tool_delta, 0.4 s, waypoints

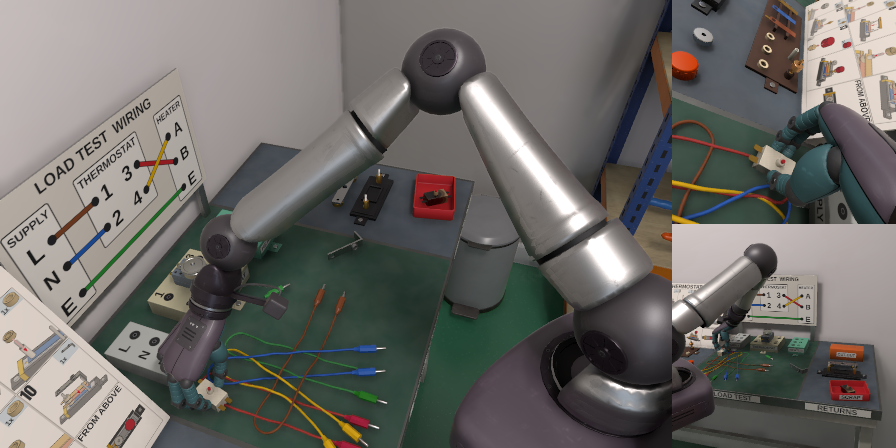R -216 672 381, 0 100 0, -57 0 -82, 19, tips 15 28 124, 25 61 125, 8 61 125, -10 40 58, -21 40 53. Camera 696, -3 67 74, 100 4 0

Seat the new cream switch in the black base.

R496465453500500510485t503530489i497484494m498484493r500501499l500501498
